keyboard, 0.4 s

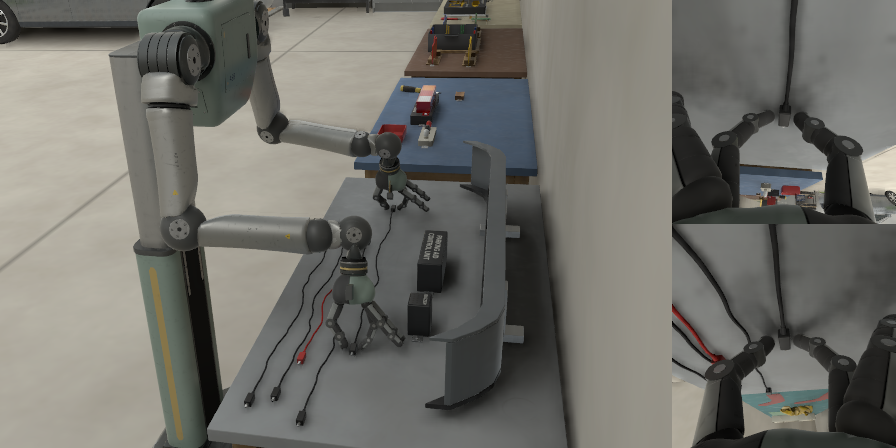R 2 875 1284, -4 94 -35, 98 -3 -19, 21, tips 0 -20 144, 23 101 131, 0 18 146, -23 101 131. L 141 876 2008, 8 94 33, -98 2 19, 21, tips 0 20 145, 23 -102 129, 0 -18 147, -23 -102 129. Base. Camera 896, -2 42 91, 100 4 0

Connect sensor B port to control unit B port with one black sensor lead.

R> f3 middle 0 -1 0 L> f3 x1
